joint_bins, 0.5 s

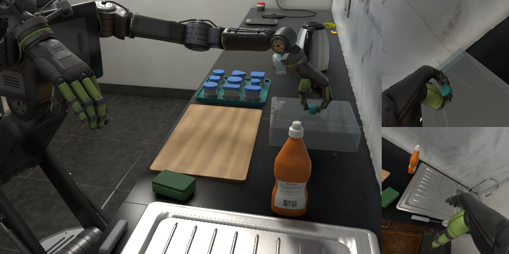R joints 76 67 -40 114 75 -99 38, 452 -330 289, 0 0 -100, 100 0 0, 96, tips 15 -12 123, 21 106 124, 4 106 125, -13 107 122, -28 104 102. L joints 76 33 -59 43 51 -62 23, 710 375 91, -1 0 -100, -97 -25 1, 22, tips 16 -30 123, 23 -65 124, 5 -68 125, -10 -40 62, -21 -40 56. Torso joints 388. Base. Camera 997 -848 602, -46 78 -43, 87 50 -1

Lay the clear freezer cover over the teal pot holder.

128 128 128 128 128 128 128 255 128 128 128 128 128 128 128 128 128 128 128 128 128 128 128 132 169 137 191 137 90 138 18 128 126 127 128 129 128 128 130 128 128 128 126 127 127 125 128 128 128 128
